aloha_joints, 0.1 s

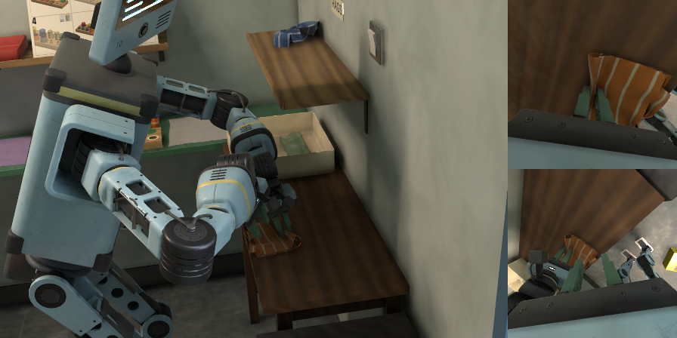R joints 89 63 -76 138 -112 71 112, 386 -185 134, 24 31 -92, -57 -72 -39, 33. L joints 93 5 -95 89 -125 86 8, 466 -41 20, 25 5 -97, -95 -18 -25, 12. Torso joints 433. Base. Camera 252 -1578 994, 8 89 -45, 99 -13 -8
[1.619, 0.085, -1.650, 1.555, -2.188, 1.496, 0.147, 0.11, 1.545, 1.099, -1.322, 2.403, -1.953, 1.239, 1.958, 0.30, 0.433, 0.000, 0.000, 0.000]

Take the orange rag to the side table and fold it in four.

[1.616, 0.088, -1.651, 1.558, -2.189, 1.492, 0.149, 0.06, 1.546, 1.099, -1.321, 2.403, -1.952, 1.239, 1.958, 0.30, 0.433, 0.000, 0.000, 0.000]
